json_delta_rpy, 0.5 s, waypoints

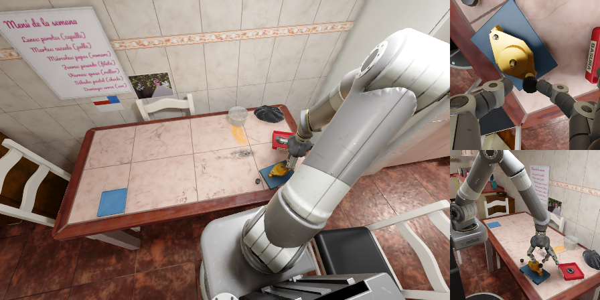R 387 -302 135, 0 0 -100, 83 -56 0, 33, tips 0 -30 175, 30 106 171, 0 27 178, -30 107 170. Base. Camera 10 136 902, 56 -15 -82, -27 -96 0

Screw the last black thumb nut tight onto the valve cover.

{"arm": {"position": {"x": -16.5, "y": 129.6, "z": -1.7}, "rotation": {"roll": -0.2, "pitch": 0.0, "yaw": 25.9}, "grip": 0.23, "thumb": {"thumb_x": 0.0, "thumb_y": -1.3, "thumb_z": 0.2}, "index": {"index_x": 0.0, "index_y": 18.1, "index_z": -13.5}, "middle": {"middle_x": 0.0, "middle_y": 1.0, "middle_z": 0.2}, "ring": {"ring_x": 0.0, "ring_y": 18.4, "ring_z": -13.6}}}
